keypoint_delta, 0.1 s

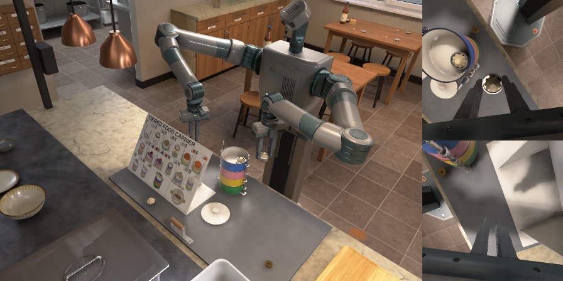R -43 923 1271, 0 100 0, -96 0 -29, 14. L 264 872 1103, 1 100 0, 94 0 34, 44. Base. Camera 1102, 3 59 81, 100 -4 0

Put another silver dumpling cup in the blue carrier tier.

R500500500500500500500500500 L449478547496500497503500503 B500500500
